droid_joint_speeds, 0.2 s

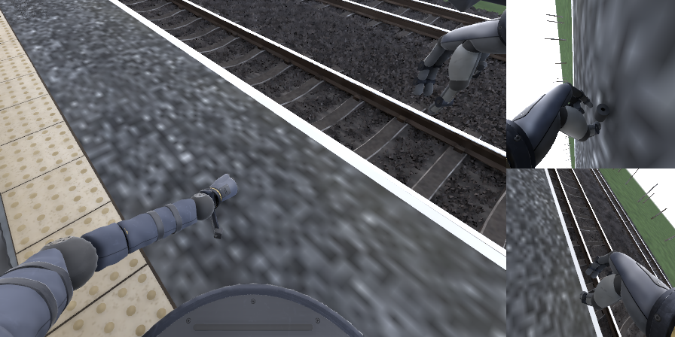R joints 115 70 -86 120 81 -88 55, 485 -295 534, 0 0 -100, 100 -9 0, 36, tips 15 21 125, 23 72 125, 6 73 125, -10 40 66, -21 39 59. L joints 40 22 -76 65 -13 -26 17, 643 112 38, 62 34 -71, -48 88 0, 20, tips 15 -23 124, 15 -72 125, 6 -44 73, -10 -40 65, -22 -39 59. Torso joints 65. Base. Head 0 50. Camera 134 0 772, 64 0 -77, 0 -100 0

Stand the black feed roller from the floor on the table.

[0.00, 0.00, 0.00, 0.00, 0.00, 0.00, 0.00, 0.62, 0.000, 0.000, 0.000, 0.000, 0.000, 0.000, 0.000, 0.000, 0.000, 0.000, 0.000, 0.000, 0.000, 0.000, 0.000, -0.11, -0.15, 0.12, -0.30, -0.25, 0.18, 0.09, 0.73, 0.000, 0.000, 0.000, 0.000, 0.000, 0.000, 0.000, 0.000, 0.000, 0.000, 0.000, 0.000, 0.000, 0.000, 0.000, 0.000, 0.000, 0.000, 0.00, 0.00, 0.00]
